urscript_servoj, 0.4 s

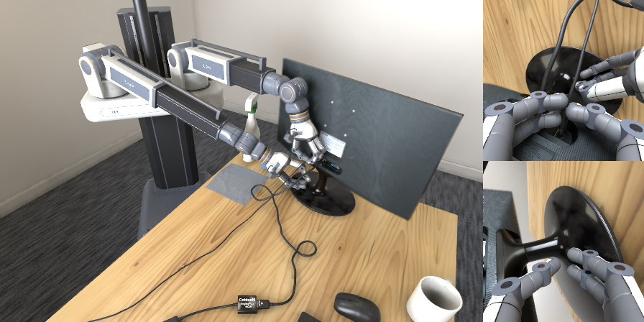R joints -49 73 256 38 -14 135, 581 505 42, 46 76 -46, -18 -43 -88, 7, tips 0 -12 146, 12 13 148, -12 11 147. L joints 32 90 126 -2 -68 -3, 589 511 130, 31 22 -92, -82 -44 -38, 0, tips 0 11 129, 12 -4 130, -12 -9 130. Torso joints 596. Camera 1268 141 680, -79 16 -59, 20 98 -1
servoj([-0.8616, 1.2699, 0.256, 0.6628, -0.2386, 2.3481]) # right
rq_move(240) # right
set_thumb([0.000, -0.012, 0.146]) # right
set_index([0.012, 0.013, 0.148]) # right
set_middle([-0.012, 0.011, 0.147]) # right
servoj([0.5515, 1.5699, 0.126, -0.0329, -1.1817, -0.0453]) # left
rq_move(254) # left
set_thumb([0.000, 0.011, 0.129]) # left
set_index([0.012, -0.004, 0.130]) # left
set_middle([-0.012, -0.009, 0.130]) # left
set_torso([0.596])

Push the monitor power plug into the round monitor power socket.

servoj([-0.8608, 1.2477, 0.260, 0.7393, -0.2270, 2.2636]) # right
rq_move(193) # right
set_index([0.012, 0.026, 0.150]) # right
set_middle([-0.012, 0.046, 0.150]) # right
servoj([0.5566, 1.5673, 0.127, -0.0325, -1.1796, -0.0629]) # left
rq_move(255) # left
set_thumb([0.000, 0.001, 0.122]) # left
set_index([0.012, 0.004, 0.126]) # left
set_middle([-0.012, -0.001, 0.126]) # left
set_torso([0.595])
